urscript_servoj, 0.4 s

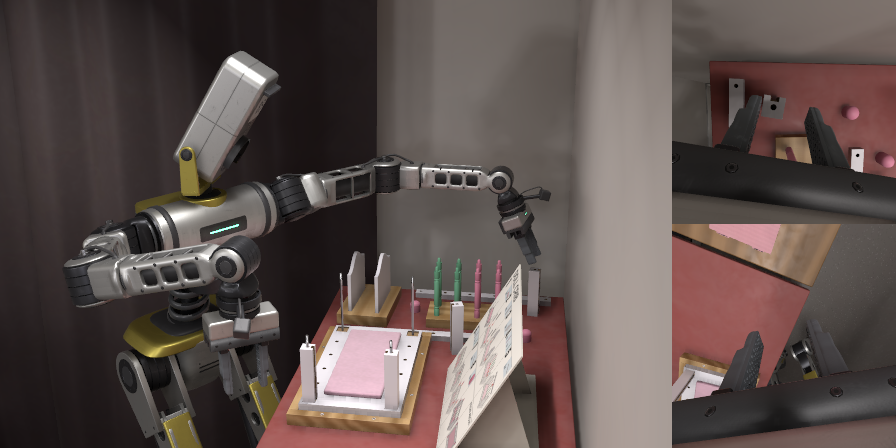R joints 102 37 -87 64 -86 104 -132, 550 -269 276, 0 0 -100, -34 -94 0, 46. L joints 122 90 -123 58 93 -64 -9, 381 730 166, 37 19 -91, 42 -91 -2, 46. Torso joints 366. Base. Camera 1569 -951 951, -71 62 -32, 66 75 -3
servoj([1.7830, 0.6434, -1.5110, 1.1250, -1.4973, 1.8088, -2.3007]) # right
rq_move(149) # right
servoj([2.1257, 1.5710, -2.1438, 1.0075, 1.6241, -1.1246, -0.1488]) # left
rq_move(149) # left
set_torso([0.366])
set_base([0.000, 0.000, 0.0000])

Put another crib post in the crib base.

servoj([2.0726, 1.5273, -2.1710, 0.9039, 1.7304, -1.0590, -0.1980]) # left
set_base([0.000, 0.000, 0.0001])
